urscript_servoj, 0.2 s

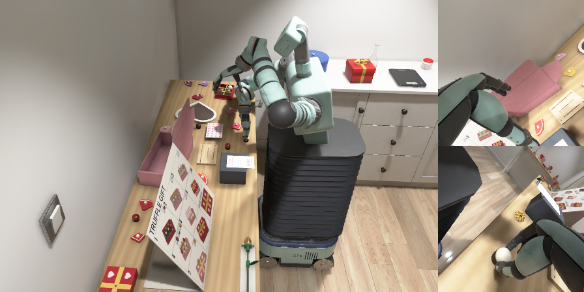R joints 57 33 -53 132 86 -93 33, 313 29 825, 0 0 -100, 2 100 0, 12, tips 13 22 105, 13 57 105, 6 37 62. L joints 130 88 -63 125 144 -120 109, 399 203 1173, 0 0 -100, -100 0 0, 81, tips 13 10 103, 18 -89 104, 3 -90 105. Torso joints 164. Base. Camera 379 1472 1874, 4 -79 -61, -100 -5 0
servoj([0.9966, 0.5696, -0.9304, 2.3112, 1.5005, -1.6192, 0.5794]) # right
rq_move(217) # right
set_thumb([0.013, 0.022, 0.105]) # right
set_index([0.013, 0.057, 0.105]) # right
set_middle([0.006, 0.037, 0.062]) # right
servoj([2.2738, 1.5407, -1.0911, 2.1794, 2.5128, -2.0857, 1.9054]) # left
rq_move(0) # left
set_thumb([0.013, 0.010, 0.103]) # left
set_index([0.018, -0.089, 0.104]) # left
set_middle([0.003, -0.090, 0.105]) # left
set_torso([0.164])
set_base([0.000, 0.000, 0.0000])

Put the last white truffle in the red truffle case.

servoj([1.0398, 0.5828, -0.9156, 2.3265, 1.5465, -1.6294, 0.6145]) # right
rq_move(255) # right
set_thumb([0.013, 0.029, 0.104]) # right
set_index([0.013, 0.050, 0.104]) # right
set_middle([0.006, 0.036, 0.059]) # right
set_base([0.000, 0.000, 0.0005])
